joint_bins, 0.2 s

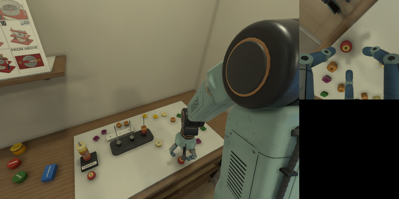R joints 23 9 138 5 27 -44, 286 -122 91, 1 0 -100, 96 29 1, 64, tips 0 -40 147, 35 20 147, -34 20 146. Torso joints 309. Base. Camera 47 172 695, 71 -35 -61, -44 -90 0

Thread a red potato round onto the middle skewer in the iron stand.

131 130 132 128 123 131 115 128 128 128 128 128 128 128 128 128 128 128 128 128
